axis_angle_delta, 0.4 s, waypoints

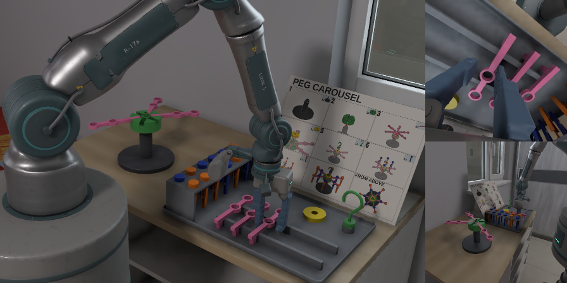R 410 -320 34, -1 0 -100, -4 100 0, 38. Base. Camera -744 -704 835, 82 37 -44, 43 -90 3

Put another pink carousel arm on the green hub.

position: 0.0 0.0 0.0; gripper: 1.9
